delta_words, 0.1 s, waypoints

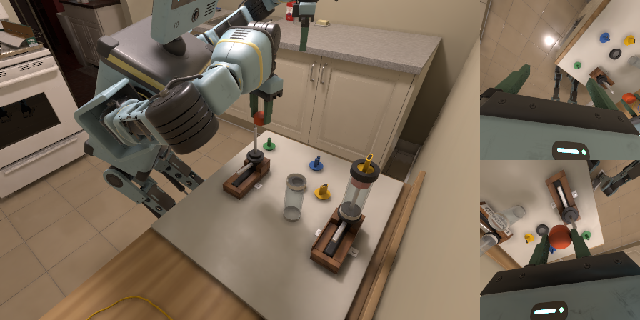R 45 392 657, -1 100 0, -65 0 76, 42. L 206 279 948, 0 100 0, -21 0 -98, 110. Base. Camera 657, -2 64 76, 100 4 0

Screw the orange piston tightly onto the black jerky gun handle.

R left 13 down 15 away 35 ccw 8 close 10 L up 1 tipaway 0 B501500500
